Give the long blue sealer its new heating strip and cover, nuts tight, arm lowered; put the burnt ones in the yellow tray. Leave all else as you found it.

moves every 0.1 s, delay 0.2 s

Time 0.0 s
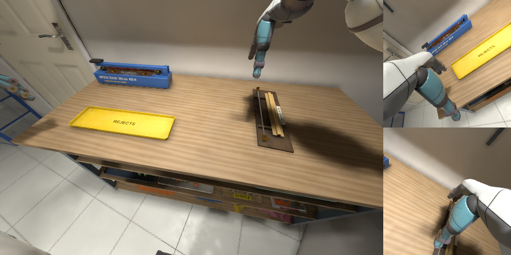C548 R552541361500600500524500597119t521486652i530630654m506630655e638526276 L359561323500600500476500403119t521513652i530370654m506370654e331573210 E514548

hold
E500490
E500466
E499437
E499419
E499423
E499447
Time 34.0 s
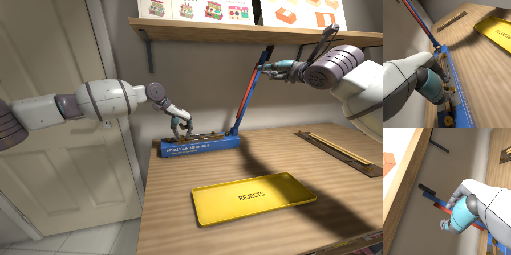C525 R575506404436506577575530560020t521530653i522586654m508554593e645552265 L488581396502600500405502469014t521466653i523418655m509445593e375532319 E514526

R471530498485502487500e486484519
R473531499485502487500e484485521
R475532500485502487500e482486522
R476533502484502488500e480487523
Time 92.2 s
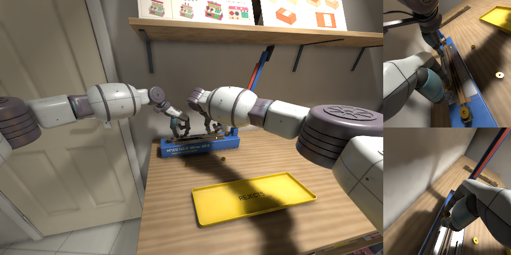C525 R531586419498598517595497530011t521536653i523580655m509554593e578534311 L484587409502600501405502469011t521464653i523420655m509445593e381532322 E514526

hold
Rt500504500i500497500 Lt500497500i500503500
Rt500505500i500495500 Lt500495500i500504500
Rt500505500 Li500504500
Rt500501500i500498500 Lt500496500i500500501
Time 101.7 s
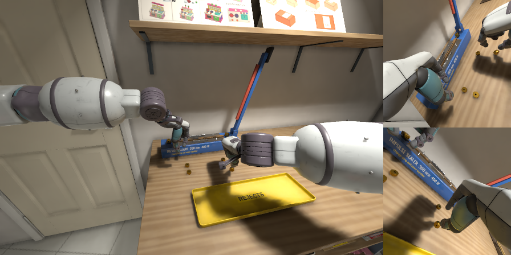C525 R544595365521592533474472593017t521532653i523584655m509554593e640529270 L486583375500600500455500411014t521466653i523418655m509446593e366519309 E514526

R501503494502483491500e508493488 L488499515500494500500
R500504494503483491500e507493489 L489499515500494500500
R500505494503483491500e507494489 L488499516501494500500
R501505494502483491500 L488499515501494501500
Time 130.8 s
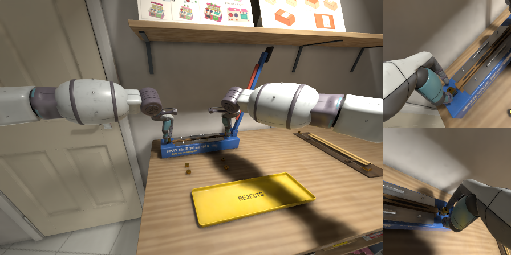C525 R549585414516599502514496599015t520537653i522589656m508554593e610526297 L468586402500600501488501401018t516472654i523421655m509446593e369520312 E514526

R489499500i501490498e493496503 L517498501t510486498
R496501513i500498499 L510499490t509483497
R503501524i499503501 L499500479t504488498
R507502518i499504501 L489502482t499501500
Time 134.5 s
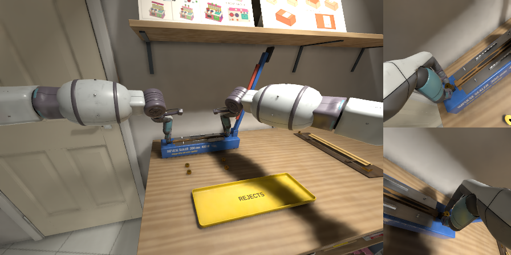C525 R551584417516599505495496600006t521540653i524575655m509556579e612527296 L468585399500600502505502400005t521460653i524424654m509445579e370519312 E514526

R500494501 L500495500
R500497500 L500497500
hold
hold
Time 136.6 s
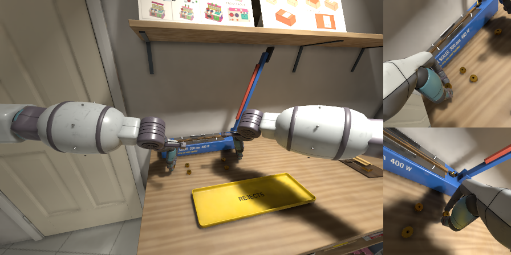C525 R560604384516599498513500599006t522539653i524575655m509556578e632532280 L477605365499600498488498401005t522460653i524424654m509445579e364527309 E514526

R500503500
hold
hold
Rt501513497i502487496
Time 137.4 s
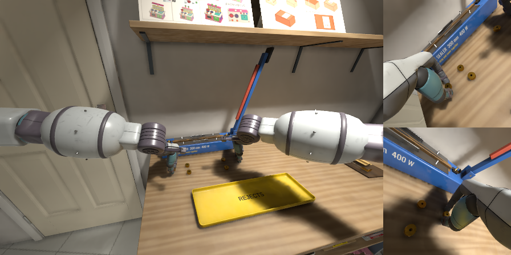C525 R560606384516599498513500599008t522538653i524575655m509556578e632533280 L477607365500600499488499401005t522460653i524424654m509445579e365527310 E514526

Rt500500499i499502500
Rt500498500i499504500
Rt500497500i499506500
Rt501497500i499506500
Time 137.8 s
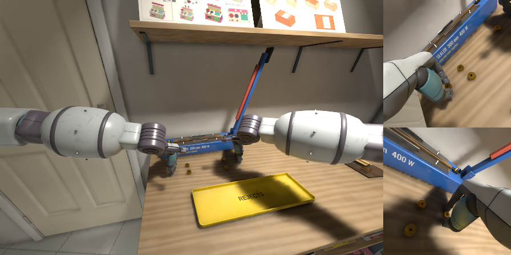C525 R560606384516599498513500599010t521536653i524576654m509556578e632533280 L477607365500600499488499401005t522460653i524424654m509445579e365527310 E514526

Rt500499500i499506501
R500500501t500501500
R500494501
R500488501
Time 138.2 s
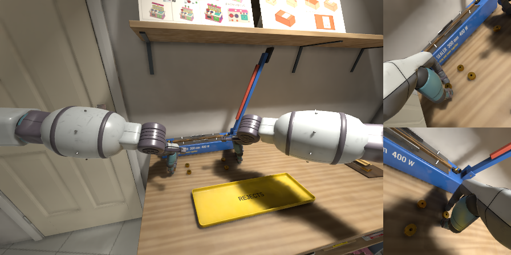C525 R560606384516599498513500599015t522534653i523582655m509556578e632533280 L477607365500600499488499401005t522460653i524424654m509445579e365527310 E514526

R500480500m500499505
R500477500i500499499m500499507e500486498
R500481501t500499500m500500507
R500488501i500499500m500501505
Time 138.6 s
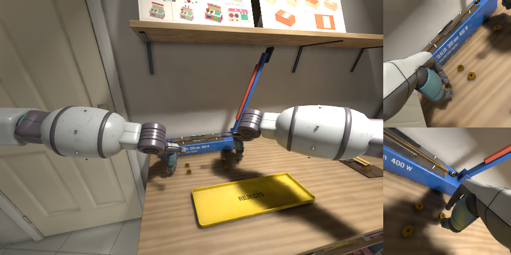C525 R560599384516599498513500599014t522535653i523583655m509555583e632529279 L477607365500600499488499401005t522460653i524424654m509445579e364527310 E514526

R500495501m500501504
hold
R500500500m500500503
hold
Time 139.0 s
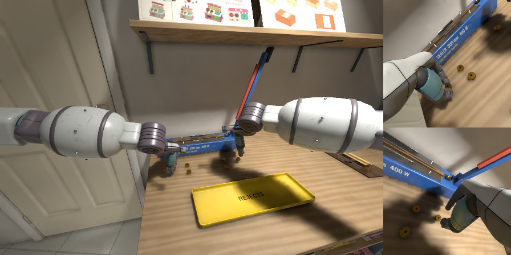C525 R560595384516599498513500599015t522534653i523583655m509556589e632527279 L477607365500600499488499401005t522460653i524424654m509445579e364527310 E514526

Rm500500502
Rt499495501i499507501m500499502
Rt499481503i498522502
Rt500466502i499533501
Rt501462499i500533498m500499501
Rt501471496i501525496
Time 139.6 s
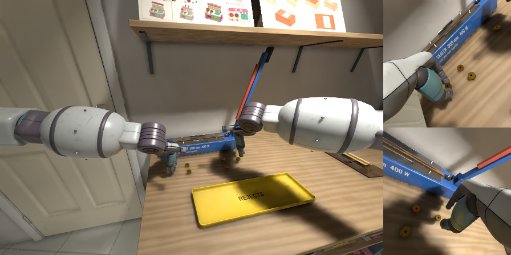C525 R560595384516599498513500599034t521522655i521598657m509555592e632527279 L477607365500600499488499401005t522460653i524424654m509445579e364527310 E514526

hold
hold
hold
L500500500500500500500
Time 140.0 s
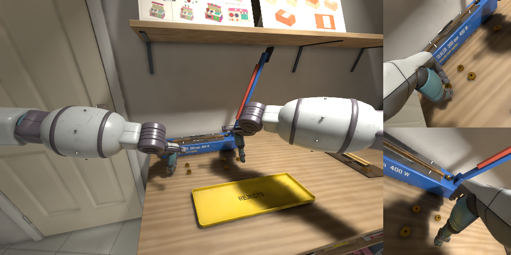C525 R560595384516599498513500599083t522487652i522627654m509554593e632527279 L477607365500600499488499401005t522460653i524424654m509445579e364527310 E514526

hold
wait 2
Rt500501500i500499500 Lt503487496i502513496
Rt500504501i499496501 Lt501494499i501505499
Rt500507501i500493501 Lt499500500i500499500
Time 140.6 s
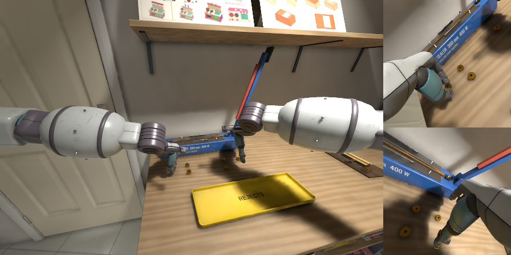C525 R560595384516599498513500599084t522487652i522627654m509554593e632527279 L477607365500600499488499401005t522460653i524424654m509445579e364527309 E514526

Rt500509501i500493500 Lt500501500
Rt500510500i500493499
Rt500511500i500495498 Lt501500500i500499500
Rt499511500i499494499 Lt500501500i499498500
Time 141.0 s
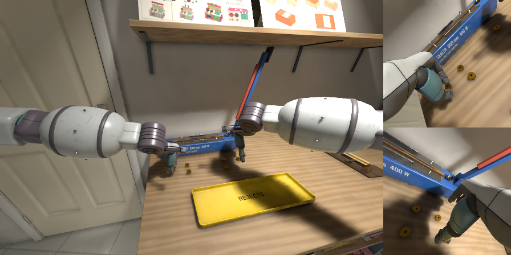C525 R560595384516599498513500599067t522497653i522614656m509554593e632527279 L477607365500600499488499401008t521462653i524422654m509445579e364527309 E514526

Rt499511500i499492500 Lt500503500i499496500
Rt500509498i500490496 Lt500503499
Rt501510491i501490490 Lt500501500
Rt502511484i502491485 Li499498500
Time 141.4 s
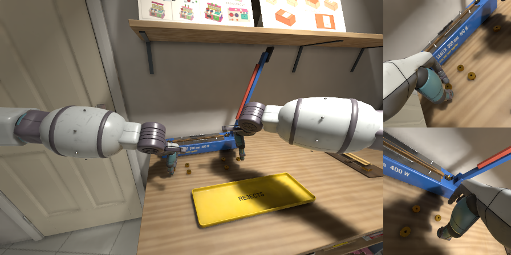C525 R560595384516599498513500599048t521511653i521604654m509554593e632527279 L477607365500600499488499401012t522464653i523419654m509445579e364527309 E514526

Rt503509483i503492485
Rt502507489i503491491 Li500499500
Rt501507495i502491496
Rt499509498i501490499
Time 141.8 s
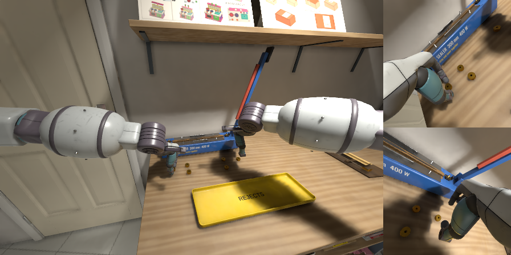C525 R560595384516599498513500599029t525524635i525591636m509554593e632527279 L477607365500600499488499401013t521464653i523418654m509445579e364527309 E514526

Rt500508500i501490500
Rt500506500i501489500
Rt500506500i500495500 Li500501500
Rt500507500i501495500
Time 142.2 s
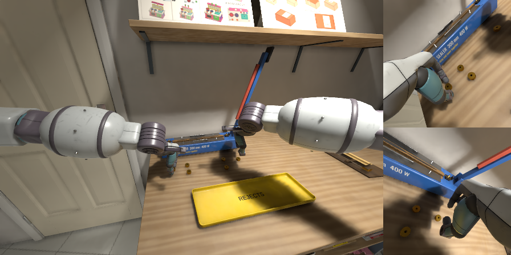C525 R560595384516599498513500599013t524533634i526578635m509554593e632527279 L477607365500600499488499401013t521464653i523418654m509445579e364527309 E514526

Rt500508500i501496500
Rt500502500i500499500
Rt500499498i500496498m500500499
Rt500499500i500499500m499500500
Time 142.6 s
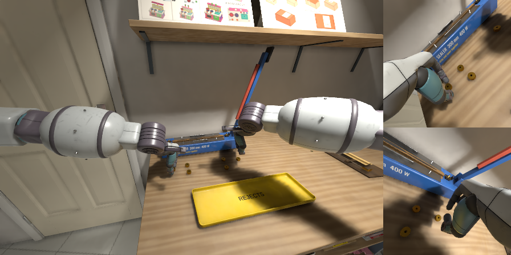C525 R560595384516599498513500599002t524541634i527573635m509554593e632527279 L477607365500600499488499401012t521464653i523419654m509445579e364527309 E514526

Rt500503500
Rt500501500m500500501
Rt500505498i500496498m500500499 Li500501500
Rt500502500i499500500m500501500
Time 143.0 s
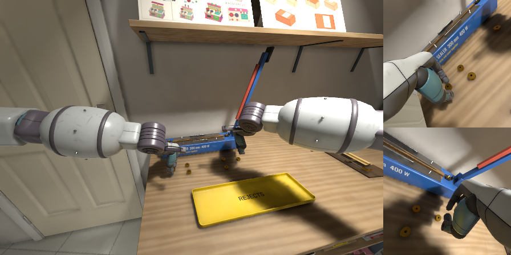C525 R560595384516599498513500599001t524541633i527572635m508554593e632527279 L477607365500600499488499401012t521464653i523419654m509445579e364527309 E514526

R498495501t500502500i500498500 L500496500
R495488502501499501500t500500501i500502501m500500501 L500490500
R491479503501498502500t500501501 L498481500500502500500t500501500m500501505
R486473504501497502500 L495473499500503500500i500499500m500500507
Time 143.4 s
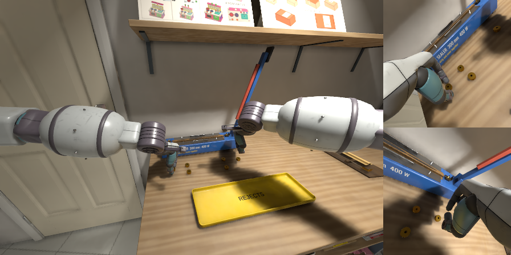C525 R559593384515599498512500599000t524544633i527571635m508555592e632527279 L477605365500600499488499401012t521464653i523420654m509445579e364526309 E514526

R475472508502495503500e490488508 L490464498500506500500m500500507
R464475513502494504500e484490514 L486458497500509500500t500501500i500498500m499500508
R456485516502494504500e478495520 L480457496500510500500
R451494517502495504500e474500523 L475460495500511499500m500501504
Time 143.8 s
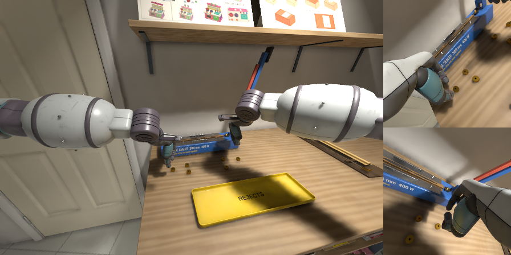C525 R549582388511599501506498600000t524544634i527572635m508554593e627523283 L473591364499600499479499402013t521465653i523418654m509445587e358522303 E514526

R450500518502495504500e472504524 L468467494500511499500m500500503
R450500518502495504500e471504523 L462472493500511500500
R453501516502495503500e472506521 L461477492500510500500
R457499515503495503500e473505519 L463479493500509499500
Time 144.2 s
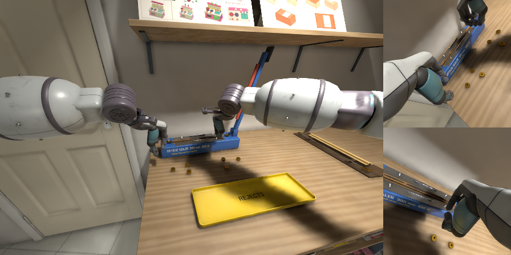C525 R528581395505600504498496600000t524544634i527572635m508554593e615523292 L460576361499600500464499407014t521466653i523417654m508446592e346524288 E514526

R466505512502496503500e481507513 L468485494500507499500
R476511509502497503500e486509510 L475488495500506500500
R486514506501498502500 L483492497500504501500
R494511503501498502500 L490494498499503500500
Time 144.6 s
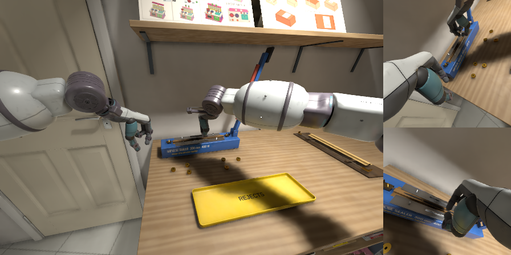C525 R513583401501600506493494600000t524544634i527572635m508554593e606526299 L447569358500600500454501411014t521466653i523417654m508446593e338530275 E514526

R498507501 L495497499
L498499499500500500500
hold
L500500500
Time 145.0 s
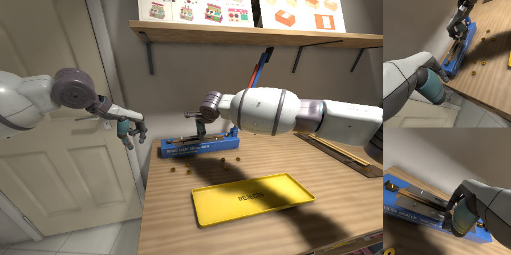C525 R511586402499600507491493599000t524544634i527572635m508554593e605529300 L444568358500600500451500413014t521466653i523417654m508446593e336531272 E514526

Le501504502
R501505498
R501512497
R501514498
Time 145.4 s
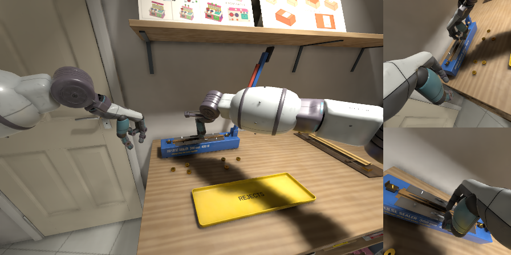C525 R511586401499600507491493599000t524544634i527572635m508554593e606529299 L444567357500600500452500412014t521466653i523417654m508446593e336531272 E514526

R501516498
R501512499
R500508499
hold
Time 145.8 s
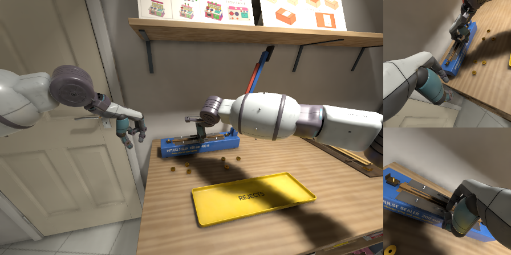C525 R511591400499600507491493599000t524544634i527572635m508554593e607532299 L444567357500600500452500412014t521466653i523417654m508446593e336531272 E514526

R500502500
hold
Ri499500501
Rt500501500i499501501
Rt500505500
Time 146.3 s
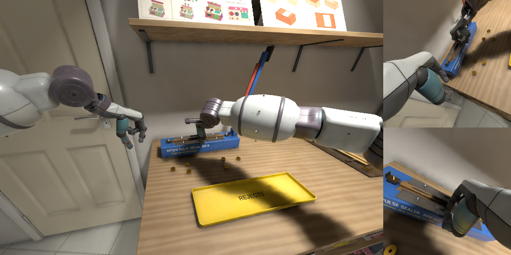C525 R511592400499600508491492599000t524545634i527572635m508554593e607533300 L444567357500600500452500412014t521466653i523417654m508446593e336531272 E514526

hold
Rt500505500
Rt500500499i500499500
Rt500501498i500497499m500500498
Rt500503497i501495498m500499496
Rt501505497i501494497
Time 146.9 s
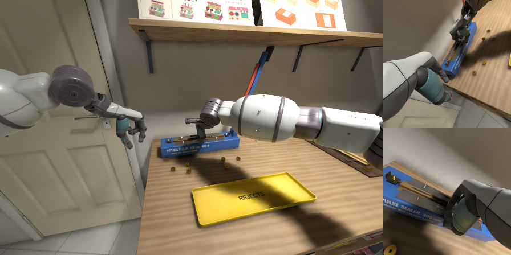C525 R511592400499600508491492599000t524549633i527571635m508554592e607533299 L444567357500600500452500412014t521466653i523417654m508446593e336531272 E514526

Rm500500496
R500502500t501505498i501494497m500500496
R500503501499499499500m500500496
Rm500500496
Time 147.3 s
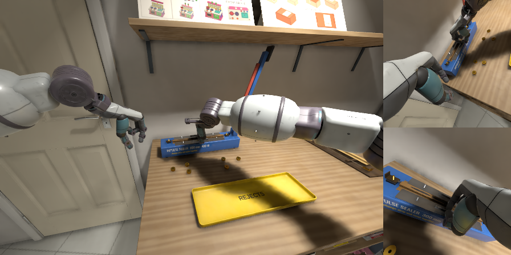C525 R511592400499600508491492599000t524550632i527570634m508554587e607533299 L444567357500600500452500412014t521466653i523417654m508446593e336531272 E514526

R500503501499500500500m500500496
R500502501m500500496
Rm500500497
R500500501m500501497
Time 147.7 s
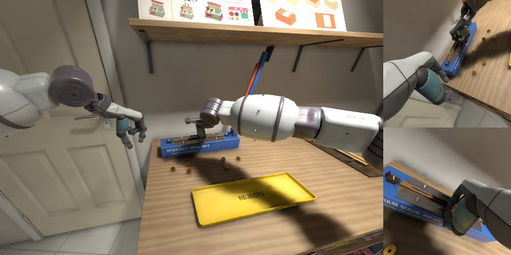C525 R511592401499600507490493599000t524550632i527570634m508554582e606533300 L444567357500600500452500412014t521466653i523417654m508446593e336531272 E514526

R500499501
R500497500
R499494500m500501499
R499493500e499494500
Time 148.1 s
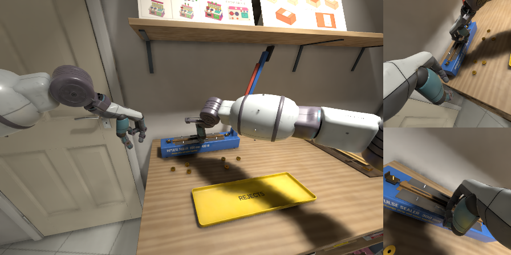C525 R511591401500600506490494599000t524550632i527570635m508555579e606532300 L444567357500600500452500412014t521466653i523417654m508446593e336531272 E514526

R500493500e500492499
R500493500
R500492500
R500493500
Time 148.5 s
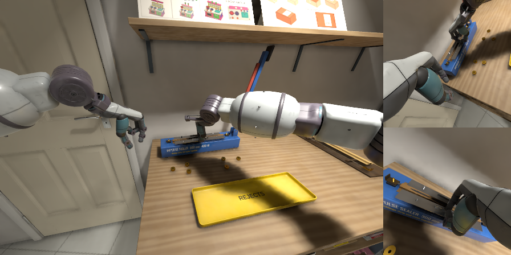C525 R511589401500600506490494599000t524550632i527570635m508556578e606530299 L444566357500600500452500412014t521466653i523417654m508446593e336531272 E514526

R500493500
hold
hold
hold
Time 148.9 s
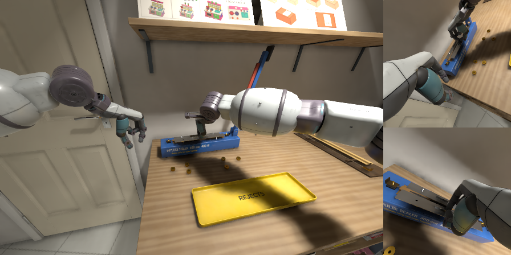C525 R511586401500600506490494599000t524550632i527570635m508556578e606529299 L444566357500600500452500412014t521466653i523417654m508446593e336531272 E514526

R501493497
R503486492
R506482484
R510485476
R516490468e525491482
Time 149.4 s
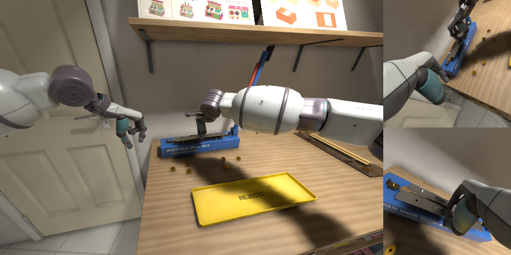C526 R512583398500600506490493599000t524550632i527570635m508556578e609527297 L444566357500600500452500412014t521466653i523417654m508446593e336531272 E514526

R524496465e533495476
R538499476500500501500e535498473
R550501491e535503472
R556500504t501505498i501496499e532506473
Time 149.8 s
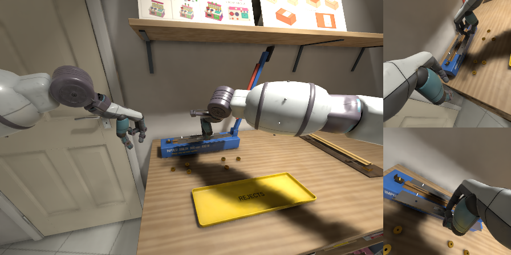C525 R520580386500600507490493599000t524550632i527569634m508556578e621525288 L444567357500600500452500412014t521466653i523417654m508446593e336531272 E514526

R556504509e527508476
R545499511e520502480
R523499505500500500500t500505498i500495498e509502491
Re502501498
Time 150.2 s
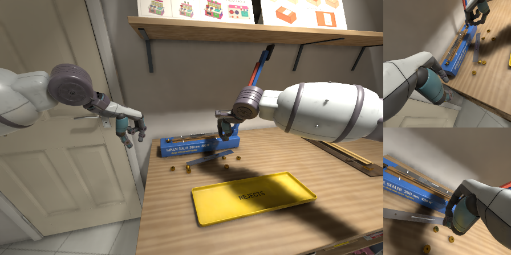C526 R543579387499600507491493599000t525552632i528567634m508556578e633526278 L444566357500600500452500412014t521466653i523417654m508446593e336530271 E514526

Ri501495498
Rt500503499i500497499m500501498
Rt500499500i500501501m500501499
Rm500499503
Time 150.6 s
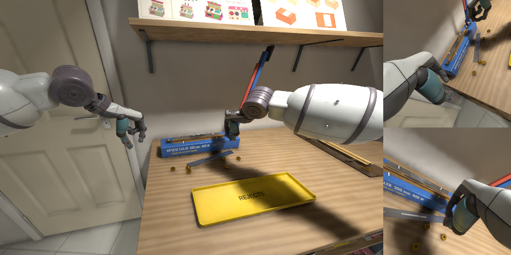C525 R546579388499600507490493599000t524552632i528567634m508556578e633527277 L444567357500600500452500412014t521466653i523417654m508446593e336531272 E514526

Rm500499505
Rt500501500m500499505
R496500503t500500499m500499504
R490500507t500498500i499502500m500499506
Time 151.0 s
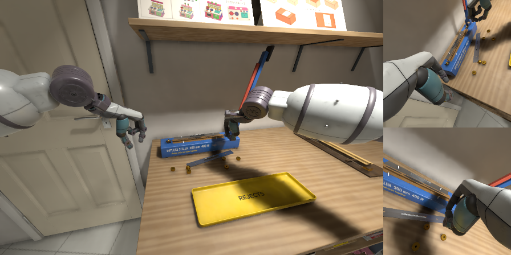C525 R546580388499600507490493599000t524550633i528568635m508555581e633527278 L444567357500600500452500412014t521466653i523417654m508446593e336531272 E514526

R483500512499500500500t500495500i499503500m500500508
R476500516498500500500t500495501i499503500m500500504
R468500522498500499500i500502500m500500503e470495526
R462500526498500499500m500500503e462495531
